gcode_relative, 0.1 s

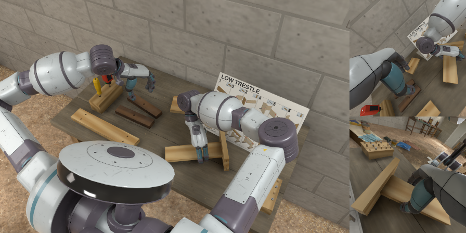R 623 26 60, 10 -12 -99, -84 -53 -2, 68, tips 22 14 153, 30 102 154, 6 103 154. L 591 307 329, 0 0 -100, -94 34 0, 60, tips 21 -18 153, 30 -98 155, 6 -99 155. Base. Camera -73 -300 1222, 53 36 -77, 51 -86 -4

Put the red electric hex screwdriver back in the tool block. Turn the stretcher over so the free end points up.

T1 G91 G1 X-1.7 Y0.5 Z5.2 A0.0 B0.0 C0.0 S53.1
T2 G91 G1 X0.0 Y0.0 Z0.0 A0.0 B0.0 C0.0 S60.1
